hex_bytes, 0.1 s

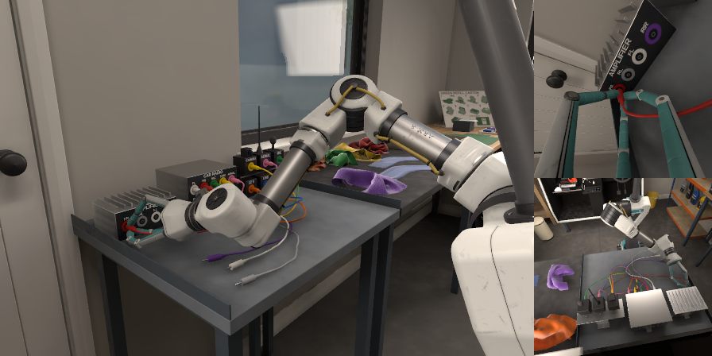R -306 328 769, -81 34 48, 25 94 -24, 4, tips 0 -14 197, 4 4 199, -4 5 199. Base. Camera 357, 0 26 97, 100 0 0

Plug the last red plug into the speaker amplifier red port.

8037FA80D800800800D8A800800800800800800800800800800800800
